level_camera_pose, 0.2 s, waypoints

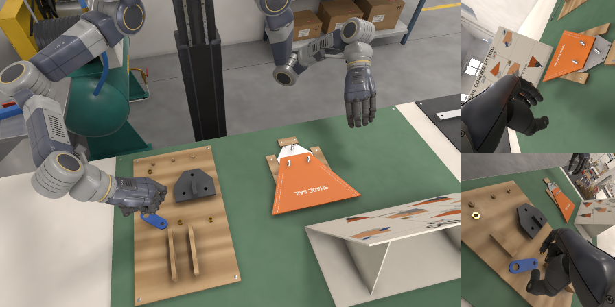R -229 641 341, 2 99 -10, 91 2 41, 21, tips 16 22 106, 17 73 106, 6 43 73, -10 40 65, -21 39 59. L 334 602 595, 25 93 -29, 33 20 92, 30, tips 15 -24 125, 21 -69 126, 4 -69 125, -12 -70 122, -27 -72 109. Base. Camera 699, -3 78 62, 100 3 0
R443660335502599490591502541021t500500500i500500500m500500500r500500500l500500500 L583651399525593471533520592030t500500500i500500500m500500500r500500500l500500500 B500500500

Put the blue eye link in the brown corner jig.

R444661335501600495574503568023t500497501i500501501r500500501l500500501 L583650399525593471533520592030i500500499l499501500
